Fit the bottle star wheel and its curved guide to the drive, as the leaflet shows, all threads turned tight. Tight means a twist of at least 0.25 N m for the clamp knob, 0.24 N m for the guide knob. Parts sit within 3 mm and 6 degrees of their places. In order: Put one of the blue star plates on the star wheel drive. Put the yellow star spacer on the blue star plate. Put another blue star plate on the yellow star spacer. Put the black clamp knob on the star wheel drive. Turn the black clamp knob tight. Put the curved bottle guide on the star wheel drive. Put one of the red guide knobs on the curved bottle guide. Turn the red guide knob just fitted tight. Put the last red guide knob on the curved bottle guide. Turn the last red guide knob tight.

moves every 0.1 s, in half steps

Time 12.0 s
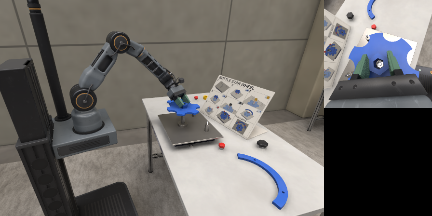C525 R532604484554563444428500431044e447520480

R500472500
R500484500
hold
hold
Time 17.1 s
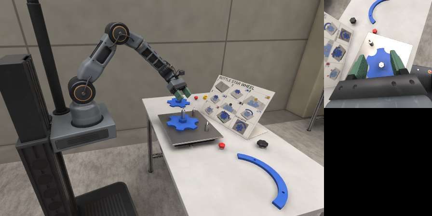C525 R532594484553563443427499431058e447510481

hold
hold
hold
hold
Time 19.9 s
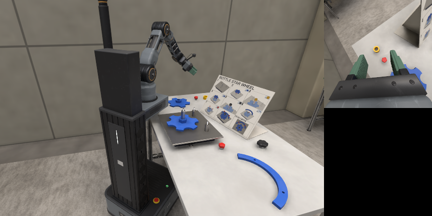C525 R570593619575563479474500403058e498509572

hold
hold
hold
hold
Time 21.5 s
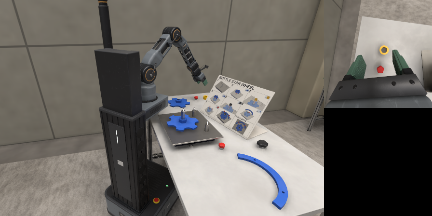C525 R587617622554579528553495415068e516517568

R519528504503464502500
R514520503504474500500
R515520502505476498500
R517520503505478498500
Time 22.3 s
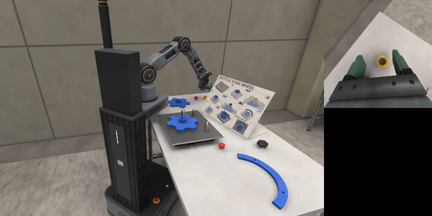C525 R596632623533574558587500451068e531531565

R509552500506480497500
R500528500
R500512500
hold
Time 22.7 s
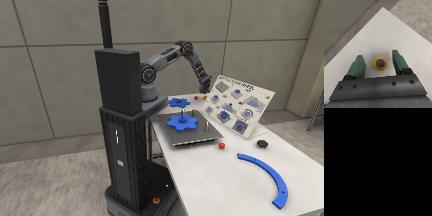C525 R597639623528572563591500459068e535538565

hold
hold
R502508501
R503520499500500500489
R501532498
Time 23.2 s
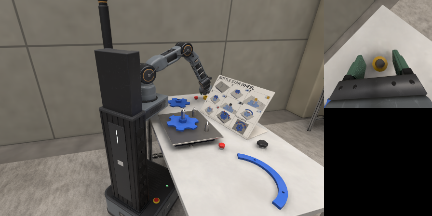C525 R597642623528572563591500459068e536540565

R501536498500500500480
R500532500
R500524500
R500512500
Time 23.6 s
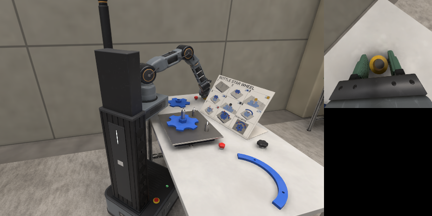C525 R597648623528572563591500459048e538545566

hold
hold
R500500500500500500486
hold
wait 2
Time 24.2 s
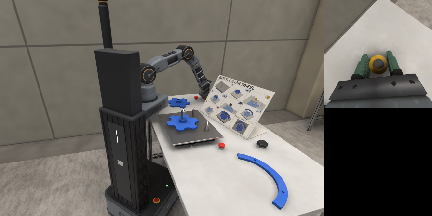C525 R597648623528572563591500459043e538545566

hold
hold
hold
R500500500500500500490
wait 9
R500478500
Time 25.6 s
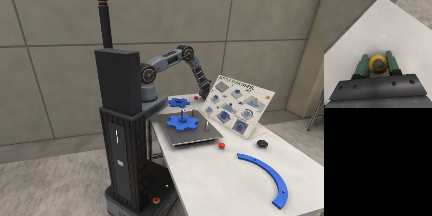C525 R597648623528572563591500459041e538545566

R499454497500502500500
R492428489498514503500
R482414479495530509500
R466408458492546514500
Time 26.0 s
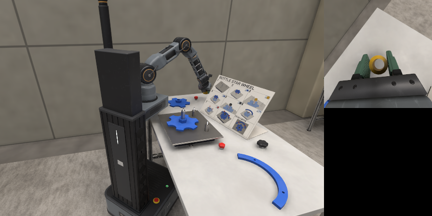C525 R595632620535575557584502446041e532532564

R450416438492556518500
R441428421491566520500
R436438414489572519500
R434448406490578517500
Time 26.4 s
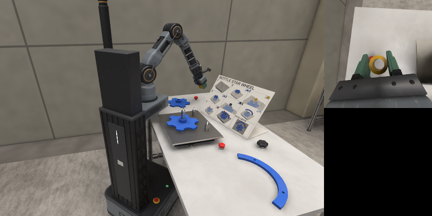C525 R584618605545582536554507416041e516512558

R433454398491582516500
R435458395492586510500
R436462393492590507500
R438464390491592504500
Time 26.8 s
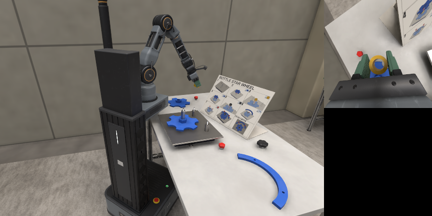C525 R569607581549587497486504401041e501500551

R437466387492594502500
R438468385491596500500
R439468384489596496500
R442470383485596494500
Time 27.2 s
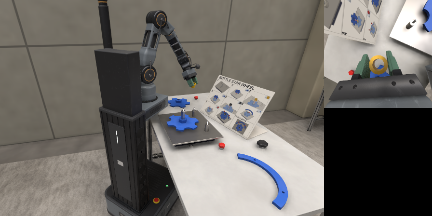C525 R557601560539585465432500426041e492495544

R443472381482596495500
R443474381482596495500
R444476382480596495500
R446478383479594497500
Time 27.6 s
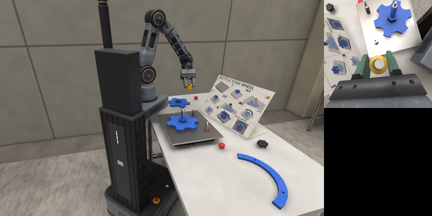C525 R543595532502577436400498496041e490494539

R448480384479586500500
R455484383487554499500
R462488383494522499500
R466494380
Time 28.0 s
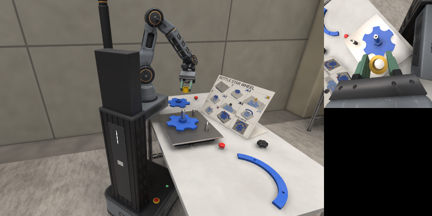C525 R534592507480572434404500529041e488493533

R470502380
R479520385
R484536397
R491550433
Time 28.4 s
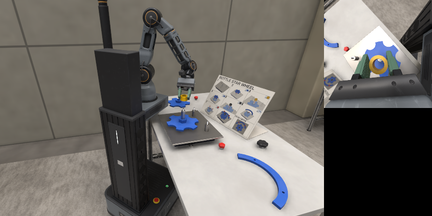C525 R529597485480572434404500529041e487493527

R496554470
R499538493
R501518498
hold
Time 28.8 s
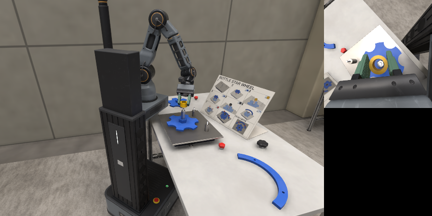C525 R529604483480572433404500529041e496495525

hold
hold
R499510502499500502500
R499522502
R501528503
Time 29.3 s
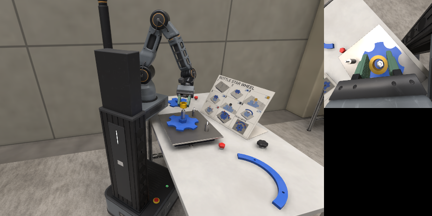C525 R529605483480571433404499529041e498496525

R502530501501500503500
R500530500
R500530500500500500500
R500534500
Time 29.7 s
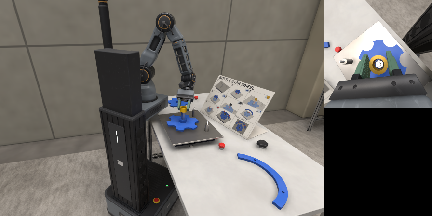C525 R529612483479571433404498529041e506499523

R500538500
R500542500
R500544500
R499538502
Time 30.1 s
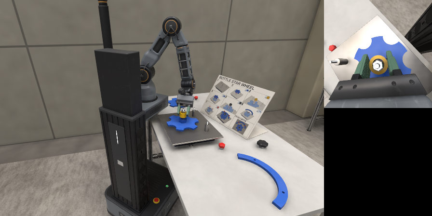C525 R529621483479571433404499529041e515505521

R500526500
R500514500
R500510500
hold
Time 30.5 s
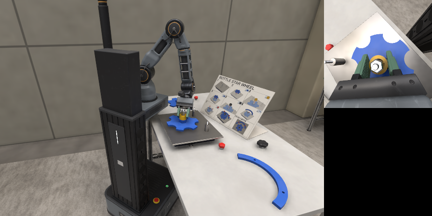C525 R529624483479571433404499529041e518506521

hold
R500510500502500501515
hold
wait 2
R500508500500500500500
